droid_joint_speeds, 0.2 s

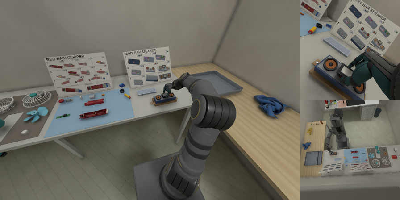R joints 49 17 26 97 31 42 -41, 524 -126 69, 1 26 -97, 100 1 1, 19, tips 13 17 104, 12 60 105, 5 37 53. Torso joints 353. Base. Head -16 44. Camera 19 136 549, 69 -20 -70, -27 -96 0

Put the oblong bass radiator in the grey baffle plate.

[-0.01, 0.03, 0.00, 0.01, 0.00, -0.03, -0.02, 0.95, 0.000, 0.000, 0.000, 0.000, 0.000, 0.000, 0.000, 0.000, 0.000, 0.000, 0.000, 0.000, 0.00, 0.00, 0.00]
